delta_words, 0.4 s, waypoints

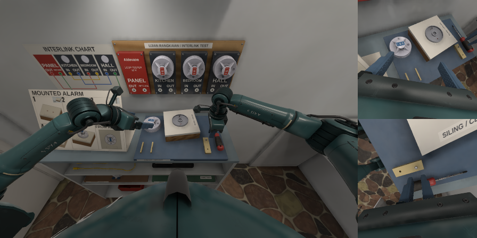R 156 456 358, 0 100 0, 7 0 100, 18. L -160 356 351, 42 71 57, 81 -2 -58, 105. Base. Head -1 45. Camera 1350, 0 71 71, 100 0 0

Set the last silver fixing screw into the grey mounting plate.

R left 15 down 44 away 1 tipaway 0 B500500500
